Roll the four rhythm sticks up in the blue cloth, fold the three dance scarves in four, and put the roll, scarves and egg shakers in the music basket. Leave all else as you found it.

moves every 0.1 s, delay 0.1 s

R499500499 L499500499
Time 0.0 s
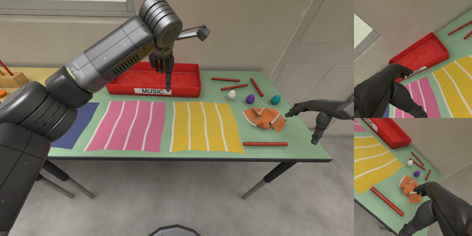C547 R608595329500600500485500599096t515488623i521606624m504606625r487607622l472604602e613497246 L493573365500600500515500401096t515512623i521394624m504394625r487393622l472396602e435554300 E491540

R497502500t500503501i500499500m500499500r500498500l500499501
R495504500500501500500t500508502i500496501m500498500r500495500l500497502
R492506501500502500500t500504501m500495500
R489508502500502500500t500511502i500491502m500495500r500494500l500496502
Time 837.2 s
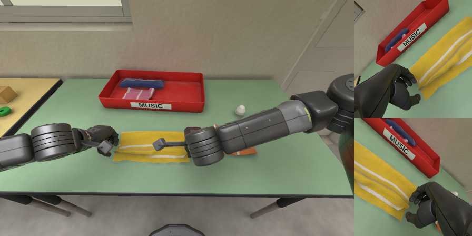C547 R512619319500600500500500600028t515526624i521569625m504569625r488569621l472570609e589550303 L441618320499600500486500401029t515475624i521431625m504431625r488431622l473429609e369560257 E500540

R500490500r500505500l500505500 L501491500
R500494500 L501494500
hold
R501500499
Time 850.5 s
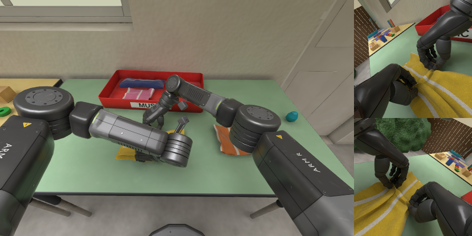C547 R477627343497597478407489465000t516543622i520556625m504556624r487554622l472556609e548574307 L477627321498598522592510463001t516458622i521442624m505442624r487443622l472442609e430561308 E500540

R501501499t501507498 L501501499r500501500
hold
Lr500502500l500501500
Rm500498499r500499500 L500500499i500505498
Ri500494498
Rm500497499 Lt501494498
R500500499500500499500 L501500500500499500500
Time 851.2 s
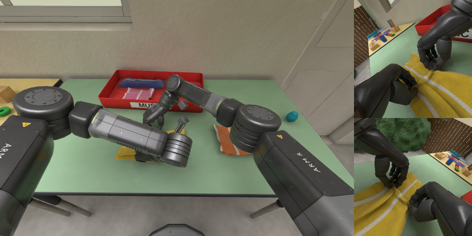C547 R477627343497597478407489465000t516544622i521557625m504556625r487553622l472555609e549574307 L477627321498598522592510463000t516457622i521443624m504441625r487445622l472443609e429561308 E500540

R500498499 L500498500
R500496500501500498500 L500496500500499499500
R501495500t500503499i499496499m500499500 L499495500i500505499m500502499
R501493499501501499500t499499500i500498499 L499494500500500499500
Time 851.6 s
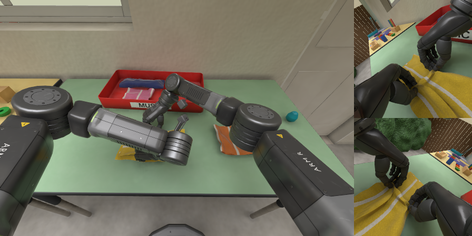C547 R477626343499598478407491465000t516544622i521557625m504555624r487553622l472555609e548573307 L477626321498598521593509464000t516457622i521443624m504442625r487445622l472443609e429561308 E500540

R501492499501503499500r500499500l500499500 L499492500499502499500e496488499
R501490500501504499500 L499490500499504498500t501493498m500502499e496482499
R501488500500504499500i500498500 L499488500499504499500e495479499
R502486501500504499500t500501500 L498486500499504499500e495479498
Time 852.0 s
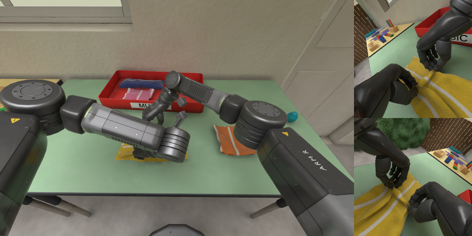C547 R478623343500598479405493468000t516542622i521556624m504555625r487552622l472554609e551571308 L477622322501598521592507461000t516457622i521443625m504442624r487445622l472443609e427556307 E500540

R502482502501504498500 L498483501500505499500i500506498m500503499r500501500l500501500e495472497
R502484501501504498500 L498484501500504499500e496471497
R502487500500503499500 L499487501499503499500e497476497
R502492500500502500500 L499492500t500493497i499506498e498485497
